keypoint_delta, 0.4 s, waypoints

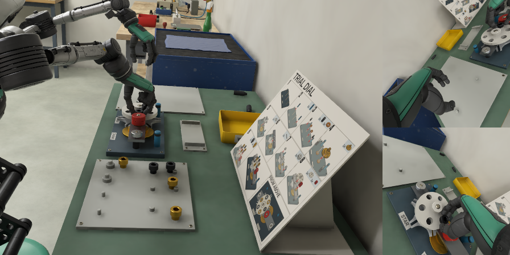R -123 436 1099, 2 100 3, 85 -3 53, 19, tips 14 29 124, 24 63 126, 6 64 125, -10 43 56, -22 41 51. L -155 368 1439, 1 100 0, -93 0 37, 45, tips 15 -16 124, 24 -76 125, 6 -76 125, -10 -41 66, -21 -39 60. Base. Camera 505, 3 40 92, 100 -9 0

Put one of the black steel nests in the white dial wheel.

R500479479491501491505501509t500495500i500507500m500505500r500499504l500499503 L500500500496500501504500498t500500500i500500500m500499500r500500500l500500500 B500500500
